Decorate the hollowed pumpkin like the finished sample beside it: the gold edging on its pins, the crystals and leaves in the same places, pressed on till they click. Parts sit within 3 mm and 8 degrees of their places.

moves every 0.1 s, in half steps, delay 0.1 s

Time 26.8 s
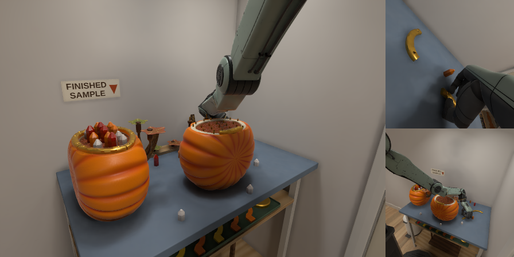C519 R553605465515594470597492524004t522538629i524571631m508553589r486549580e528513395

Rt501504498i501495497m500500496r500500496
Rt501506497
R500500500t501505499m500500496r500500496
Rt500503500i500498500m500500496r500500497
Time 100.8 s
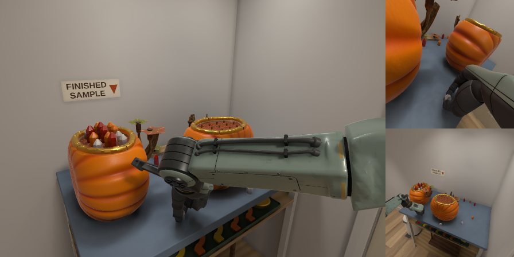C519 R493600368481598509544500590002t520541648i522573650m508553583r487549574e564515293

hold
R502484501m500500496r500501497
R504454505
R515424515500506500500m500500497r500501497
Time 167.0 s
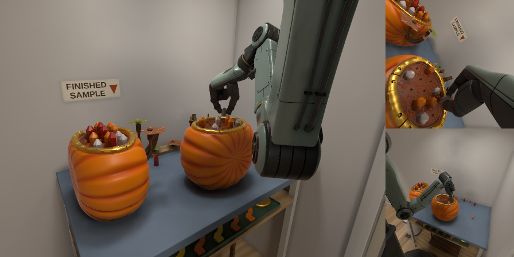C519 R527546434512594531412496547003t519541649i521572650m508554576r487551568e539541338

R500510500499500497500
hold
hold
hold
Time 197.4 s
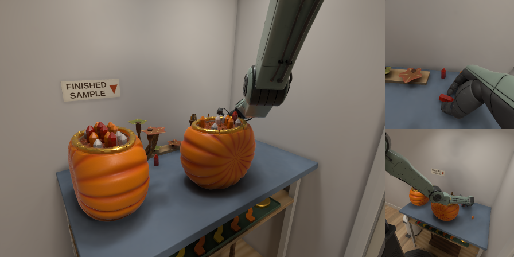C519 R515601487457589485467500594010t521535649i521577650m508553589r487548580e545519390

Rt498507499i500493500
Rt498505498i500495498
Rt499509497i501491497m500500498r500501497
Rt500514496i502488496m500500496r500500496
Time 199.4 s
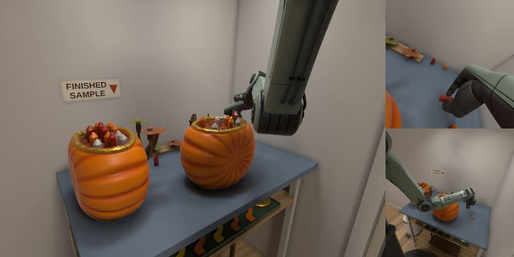C519 R543581478497600498457500590005t520538649i521572650m508553581r487550572e546532368

R587464433528488447500
R581468423530488448500
R577488423529490450500
R577518432530492452500
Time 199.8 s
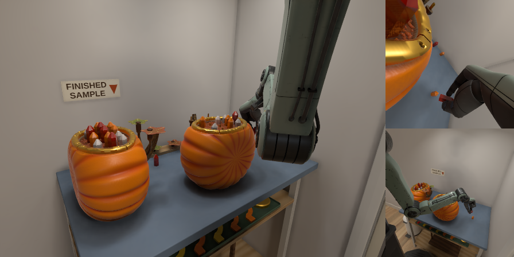C519 R564572465533592520448500586005t521538649i521572650m508553582r487550572e543539346

R575540444530494457500
R570556458525496461500
R562562467522496467500
R552558475519496474500
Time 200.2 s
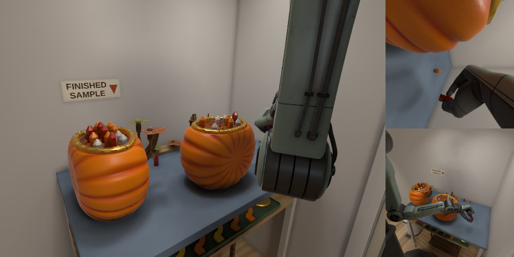C519 R582575452559570541443499582005t521538649i521572650m508553582r487550572e537541325

R542550481513498480500
R535544485511498483500
R533544486509498487500
R530544486507500490500t501507498i501494498m500500499r500500499
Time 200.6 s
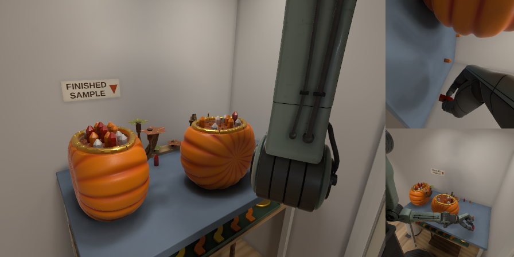C519 R594587448569551551441499581005t521538649i521572650m508553582r487550572e534541321

R520538492t501508498i501493498m500500498
R507530495t501507498i501494498
R504516497
R501506498
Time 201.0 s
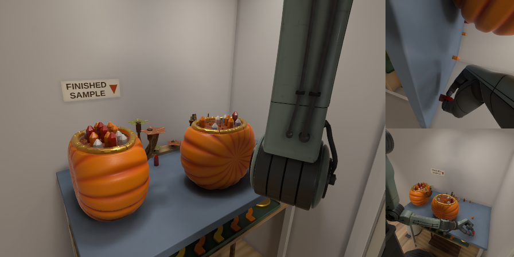C519 R598595446571546553441499580005t521538649i521572650m508553580r487550571e535541322

Rt501506499
hold
hold
hold
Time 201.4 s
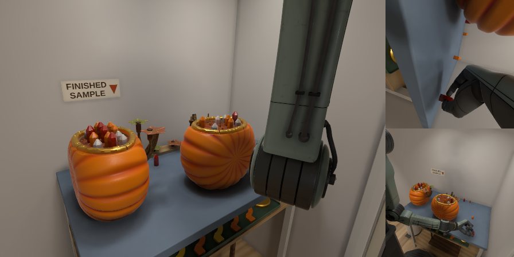C519 R598596446571546553441499581006t521538649i521572650m508553580r487550571e535541322

R499506502
R499510502504502500500
R500510500
R501510498
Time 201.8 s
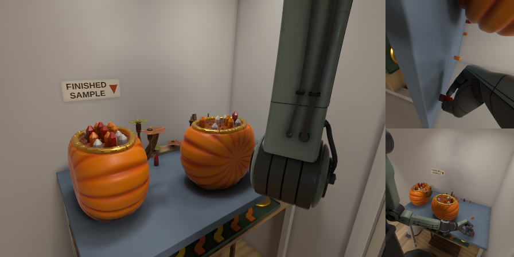C519 R598597446571546553441498581006t521538649i521572650m508553580r487550571e535541322

hold
R500504500
hold
hold
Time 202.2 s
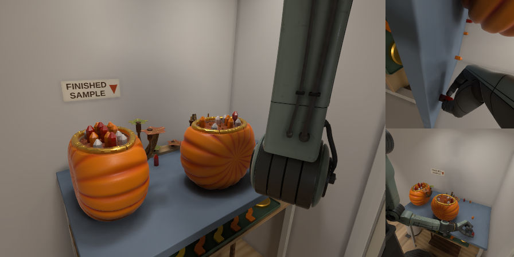C519 R598599446572545553441497581006t521538649i521572650m508553580r487550571e535541323

Rt501505499i500496499
Rt500502500i500499500
Rt500499500i500501500
hold
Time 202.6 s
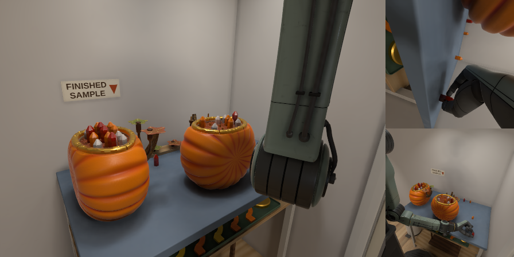C519 R598599446572545553441497581006t521538649i521573650m508553580r487550571e535541323

Rt500499500i500501500
Rt501499500i500501500
Rt501497500i500503500
Rt500494500i499507500m500500503r500499503
Rm500499506r500499505
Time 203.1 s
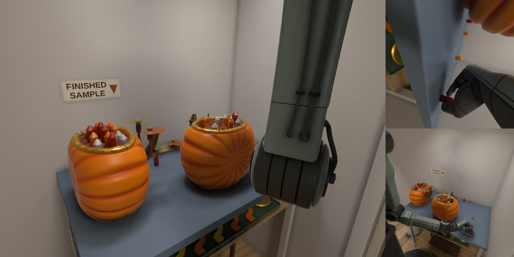C519 R598599446571545553441497581009t521536649i521574650m508553580r487550571e535541323

Rt499497499m500500506r500499506
Rm500500506r500499505
Rm500500503r500500504
Rm500500503r500500502
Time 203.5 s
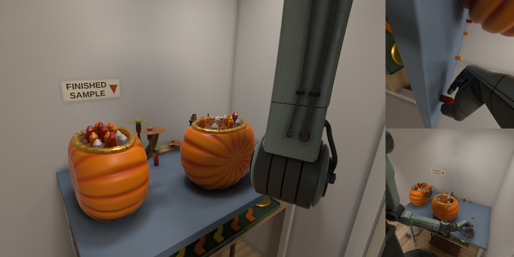C519 R598599446571545553441497581017t520531649i520581650m508552586r487549577e535541323

Rr500500501
R500496500499500502500t499500500
R499478502498502504500m500500501
R499462502497504505500
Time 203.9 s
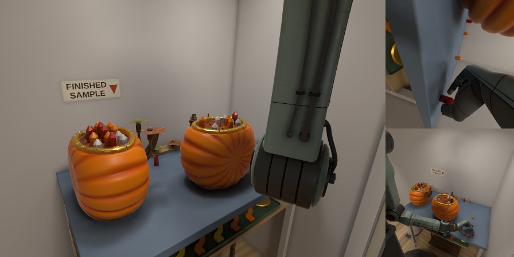C519 R598598446571546553441497581016t520531648i520581650m508552589r487548579e535541323

R501466503495506509500
R501482503493510514500
R501488503493512514500
R501488503491512513500
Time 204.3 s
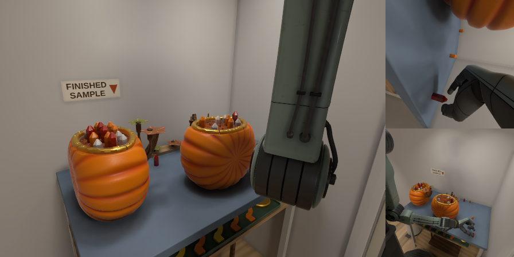C519 R598593446571551549445497583016t519531648i520581650m508552589r487548579e535541322

R501488503491512513500
R503486504491516518500
R502484505488520523500
R502484505486522527500
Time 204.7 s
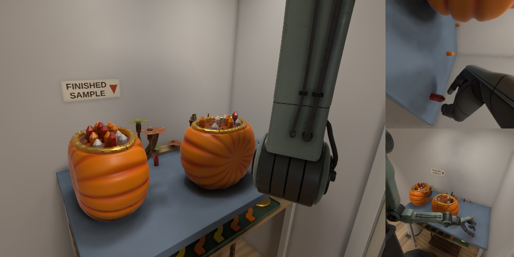C519 R599590446568563537455497589016t519531648i520581650m508552589r487548579e536541324

R503482506487526529500
R503480506488526532500
R503480506489524528500
R504486505492520523500
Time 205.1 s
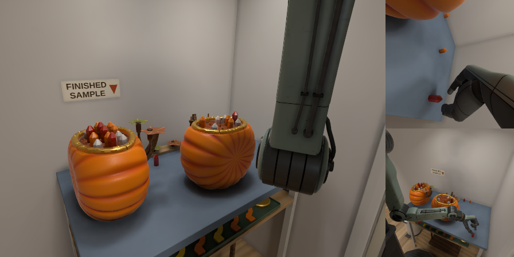C519 R599587447557580518472498596016t519531648i520581650m508552589r487548579e540541332

R504492502494516520500
R504498500495512518500
R504504500498510512500
R507508504498506508500
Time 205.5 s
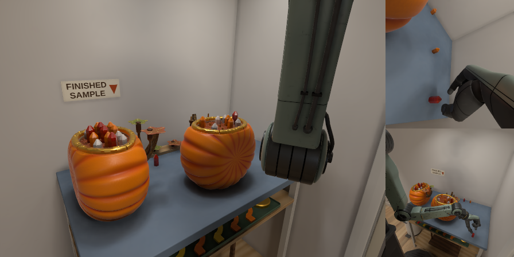C519 R599586447545589507485500599016t519531648i520581650m508552589r487548579e543541337

R505508503500504504500
hold
R500500500500500500500
hold
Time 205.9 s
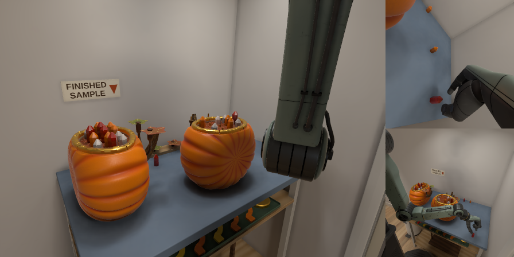C519 R600587447542591505489500599016t519531648i520581650m508552589r487548579e544540339

hold
R500518500500494500500t500502500i500498500
R502536501500490500500i500496499
R501540498500492500500t501506499i501492498m500500497r500500498
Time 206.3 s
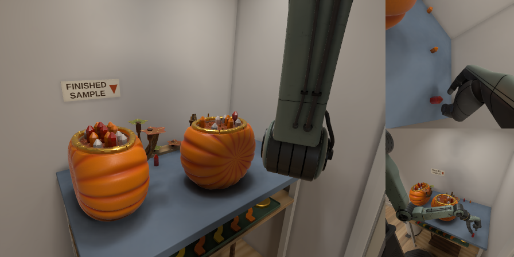C519 R600587447542591505488500599016t519531648i520581650m508552589r487548579e544540339

R500532500t500501500i500499500m500501500r500500501
R500524500t500502500i500498500r500500501
R500516500t499498501i499504501m500500502
R500508500
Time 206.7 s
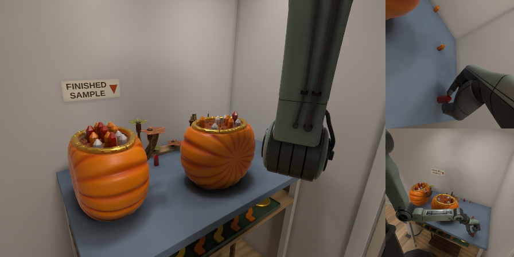C519 R600596447541591507483500599011t520534648i521577650m508553589r487548580e544540339

Rt500499500
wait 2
Rt500504500i500497500
Rt500505500i501495500
hold
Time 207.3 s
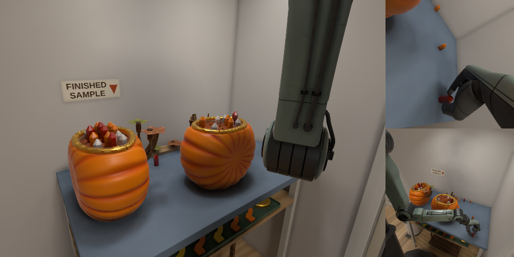C519 R600597447542591507483500599012t519534648i520578650m508552590r487548580e544540339

Rt500504500i501495500
Rt500504500i500495500
Rt500499500i500498500
Rt501506498i501494498m500500499r500500499
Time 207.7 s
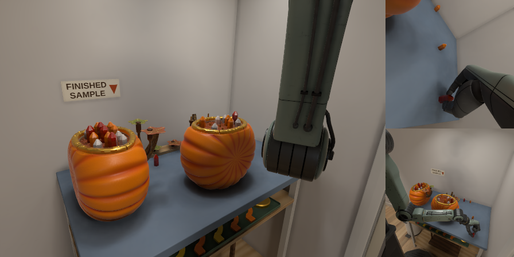C519 R600597447542591507483500599005t519539649i521573650m508552590r487548580e544540339

Rt501514495i502487495m500499496r500500496
Rt502521493i503482493
Rt502519494m500500496r500500496
Rt502519494i503482493m500500496r500500497
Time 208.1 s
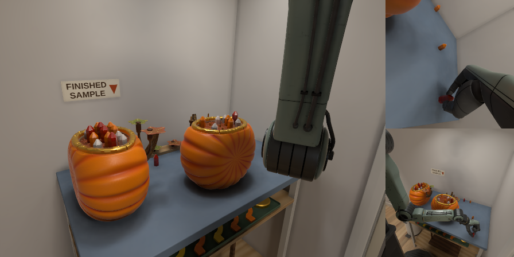C519 R600597447542591507483500599003t519540648i521571650m508552587r487549577e544540339

Rm500500496r500500497
Rm500500496r500500497
Rm500500496r500501497
hold
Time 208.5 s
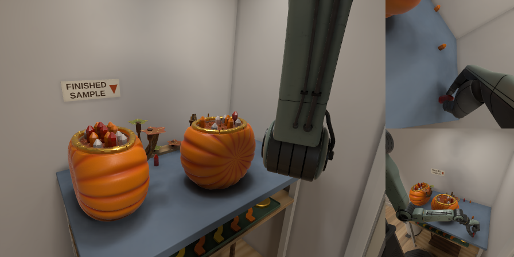C519 R600597447542591507483500599003t519540648i521571649m508552582r487549573e544540339

R496484498t503519494m500500496r500501497
R493456496
R479430489500502500500m500501497r500501497
R459412478
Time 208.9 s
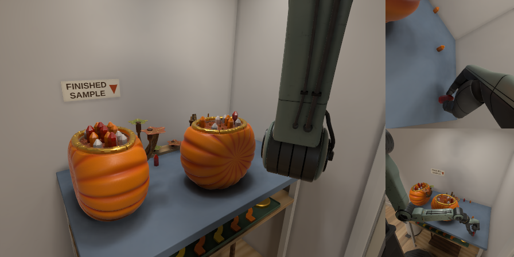C519 R600592447542591507483500599003t519540648i521571649m508552578r487550570e544541338

R442406469502504501500
R430404465m500501499r500501499
R422406463499502502500
R419412461499502502500
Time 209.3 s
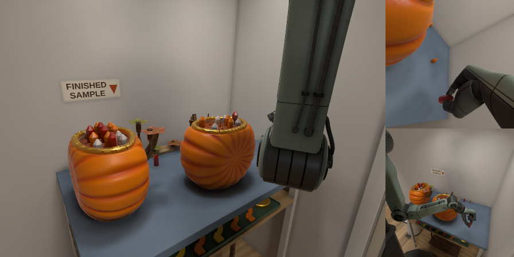C519 R588572441542591508485498599003t519540648i521571649m508553576r487551568e540541331

R413418463501504503500
R407422467
R405428470499504502500
R406438473499504502500
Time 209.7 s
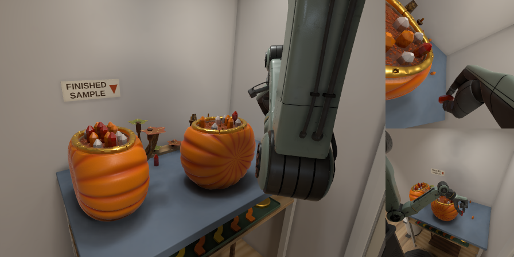C519 R572556434541591508487497599004t519540648i521571649m509554575r487551567e537541325

R406446477499504502500
R408454481499504502500
R412460483499504502500
R411466480500504500500
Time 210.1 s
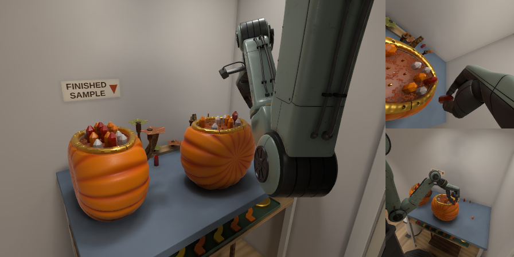C519 R549541427541591507490497599004t519540648i521571649m509554575r487551567e538541326

R411472476500504500500
R417480469
R431500459499502502500
R449522455499504502500
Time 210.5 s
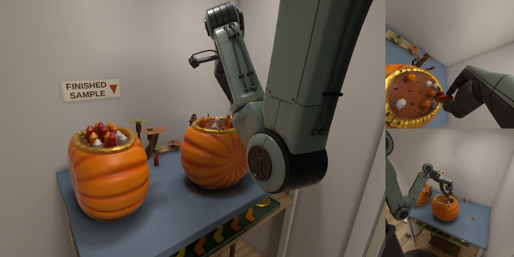C519 R532535423542591507493496600004t519540648i521571649m509554575r487551567e536541330

R471538460
R488544471
R496540486
R497528496
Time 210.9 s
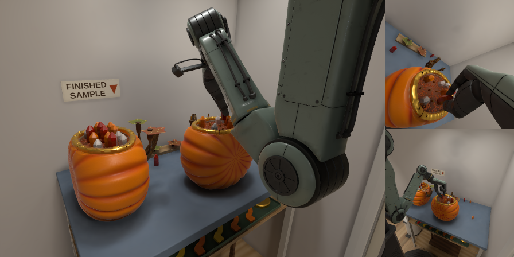C519 R523542413542591506495496600004t519540648i521571649m509554575r487551567e541541322

R498514499
R500504500
hold
hold
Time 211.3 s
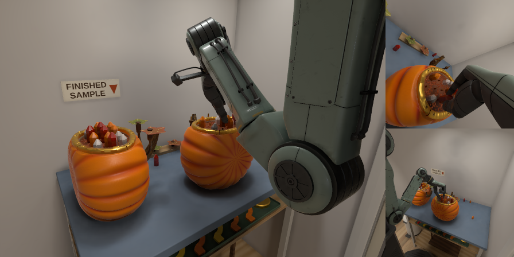C519 R522546413541591506495496600004t519540648i521571649m509554575r487551567e542541319

hold
R499500502
R499502502501502498500
R501506503
R501510503
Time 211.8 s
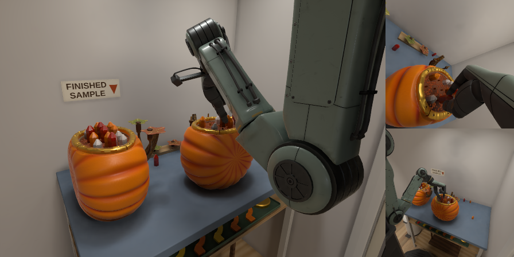C519 R523546413542591506496496600004t519540648i521571649m509554575r487551567e542541319

R500510500
R500510500
R500514500
R499518497
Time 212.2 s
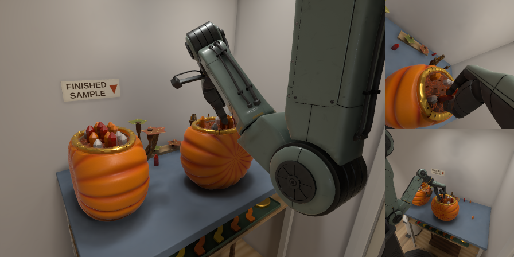C519 R523547413542591506496495600003t518540648i521571649m509554575r487551567e543541319

R499522497t506518494i503482494
R501526498t504517495
R502524501498500499500
R500516500
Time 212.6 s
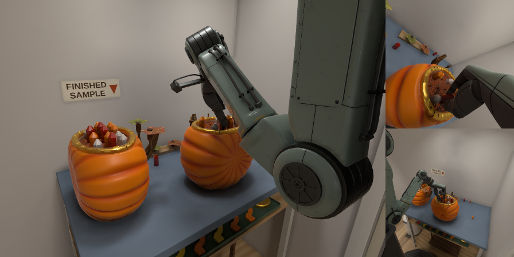C519 R522550413542591506496495600003t517541647i521572650m509554575r487551567e544541317

hold
hold
R503514504
R503510504t502509497i501491497
R504504502t500501500i500501500
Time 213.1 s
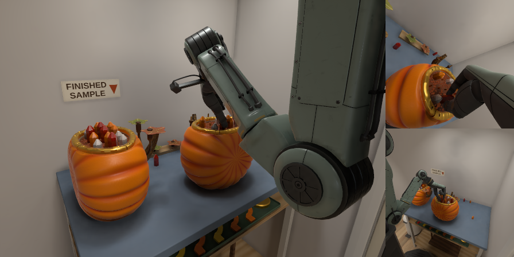C519 R522550413542591506496495600003t517540648i521571649m509554575r487551567e544541317

R503502504t500499500
Ri500501500
R499486502499500502500t500500499i500501500
R492458502500502504500
